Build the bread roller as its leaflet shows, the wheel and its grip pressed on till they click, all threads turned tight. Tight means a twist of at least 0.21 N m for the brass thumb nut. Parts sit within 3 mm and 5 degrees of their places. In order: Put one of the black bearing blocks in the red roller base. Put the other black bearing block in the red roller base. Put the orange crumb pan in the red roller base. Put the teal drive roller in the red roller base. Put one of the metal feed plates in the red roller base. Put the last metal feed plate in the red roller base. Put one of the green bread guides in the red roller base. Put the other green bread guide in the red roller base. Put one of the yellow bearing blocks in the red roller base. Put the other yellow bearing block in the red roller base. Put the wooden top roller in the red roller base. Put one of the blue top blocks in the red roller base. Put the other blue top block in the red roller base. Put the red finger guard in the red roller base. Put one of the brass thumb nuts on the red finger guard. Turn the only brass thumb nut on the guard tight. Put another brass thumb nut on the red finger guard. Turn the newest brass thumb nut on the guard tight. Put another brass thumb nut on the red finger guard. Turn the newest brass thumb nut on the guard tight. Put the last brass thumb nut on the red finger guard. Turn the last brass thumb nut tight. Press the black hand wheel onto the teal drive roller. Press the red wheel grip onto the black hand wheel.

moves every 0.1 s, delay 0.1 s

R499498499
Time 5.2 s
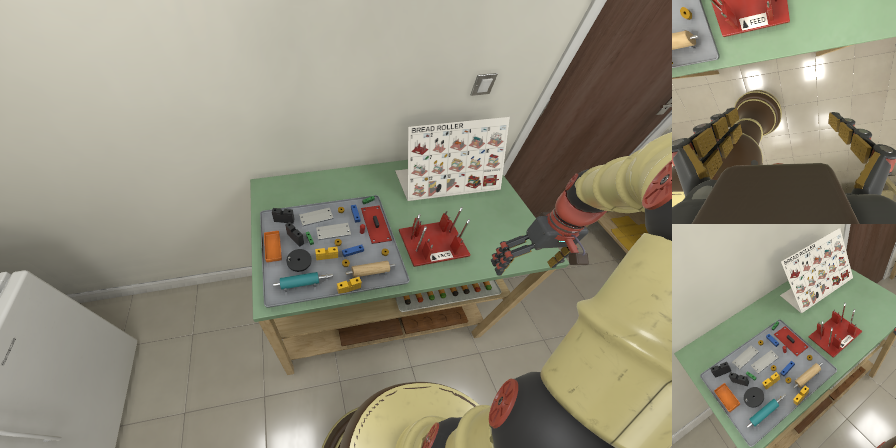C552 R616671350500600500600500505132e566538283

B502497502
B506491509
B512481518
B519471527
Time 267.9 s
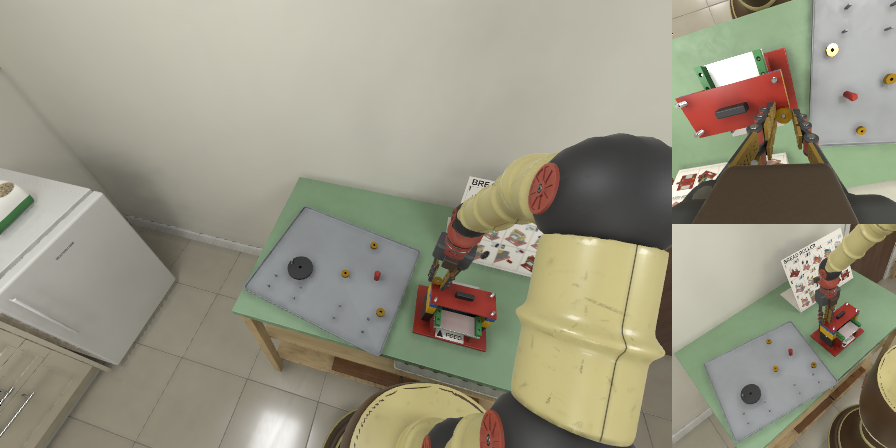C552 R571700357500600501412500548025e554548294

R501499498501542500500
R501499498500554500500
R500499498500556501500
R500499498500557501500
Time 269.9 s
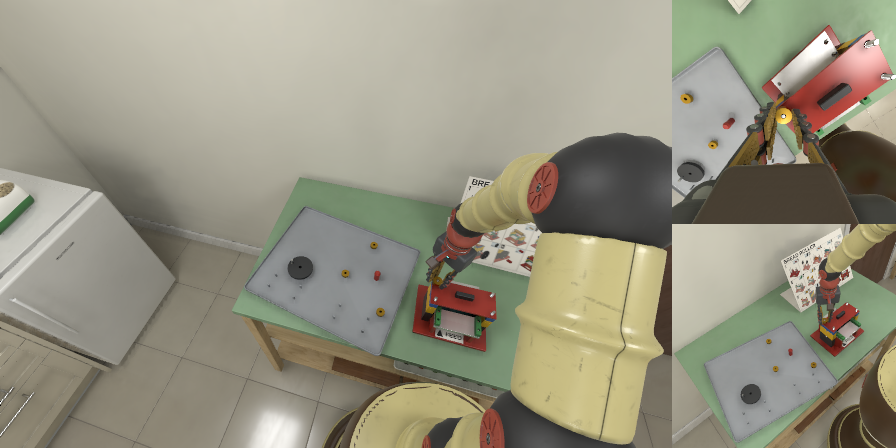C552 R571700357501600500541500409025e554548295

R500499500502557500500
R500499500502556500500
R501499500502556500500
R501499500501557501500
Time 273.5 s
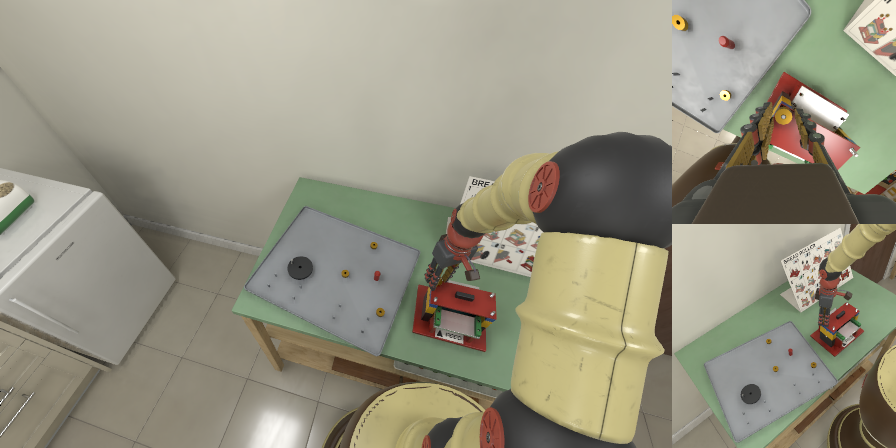C552 R571701357501600501589499546036e554548294

R500499499500448500500
R500499499500466500500
hold
hold
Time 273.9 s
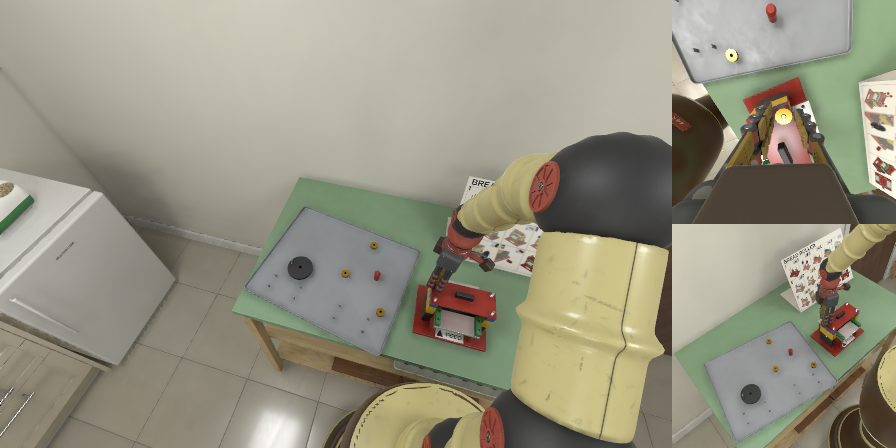C552 R571701357500600501556499583036e554548295

hold
R500498499500500500464
hold
hold
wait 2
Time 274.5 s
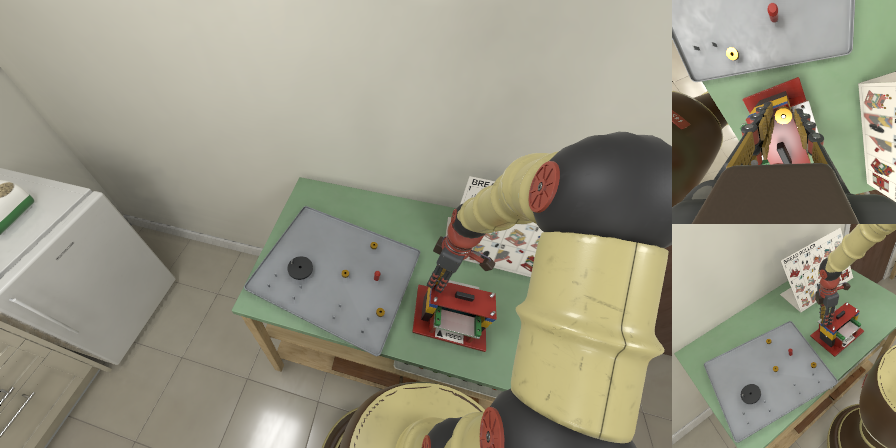C552 R571701357500600501556499583029e554548295

hold
hold
hold
hold
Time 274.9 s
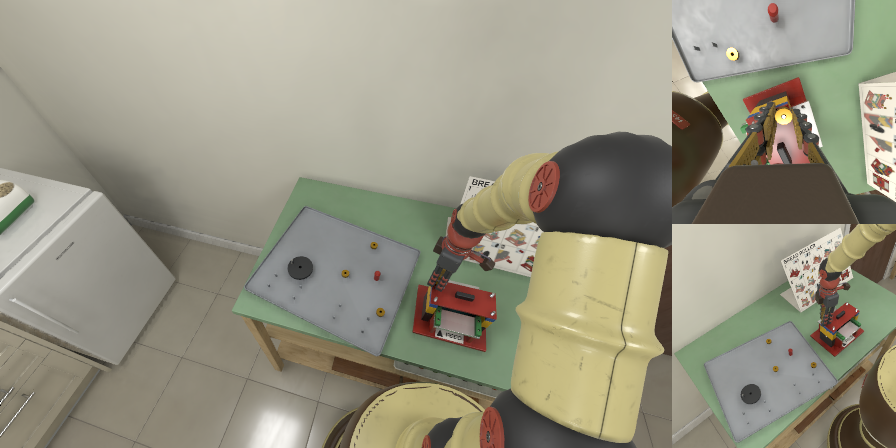C552 R571701357500600501557499582025e554548295

hold
R500499499500512500500
R500499499500532500500
R500499499500548500500
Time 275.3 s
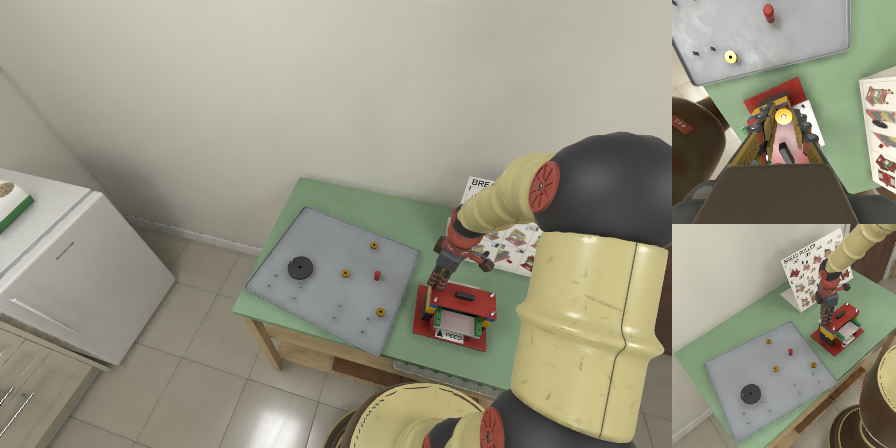C552 R571701357501600501571499570025e554548295

R500499499501554500500
R500499499501555500500
R500499499501556501500
R500499499501556501500
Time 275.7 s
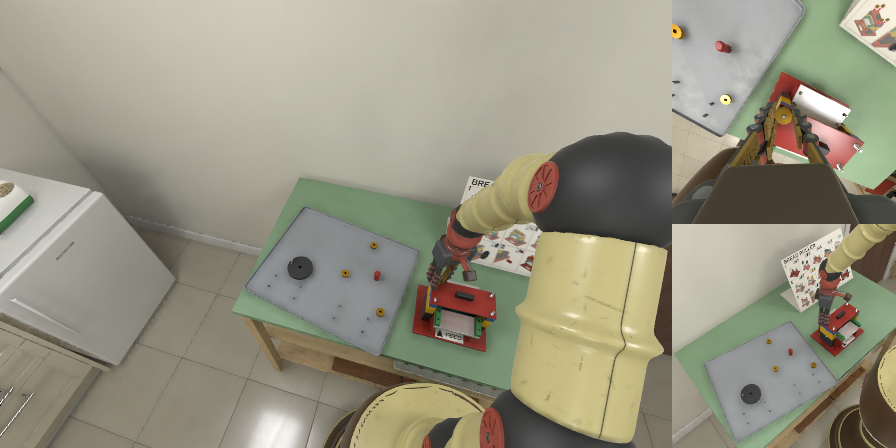C552 R571701357501600501600499502025e554548295

R500499499501556501500
R500499499500555501500
R500499499501555501500
R500499499501556501500
